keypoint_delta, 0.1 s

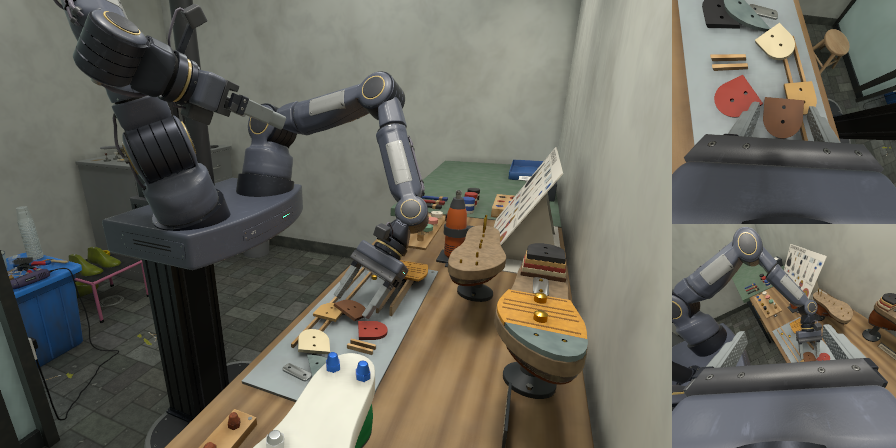R -130 46 688, 68 41 62, 63 11 -77, 110. L 29 431 744, -58 72 -38, -71 -23 66, 69. Base. Camera 1249, -1 33 94, 100 2 0

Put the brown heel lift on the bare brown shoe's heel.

R500500500500500500500500500 L499504501500501500500500501 B500500500
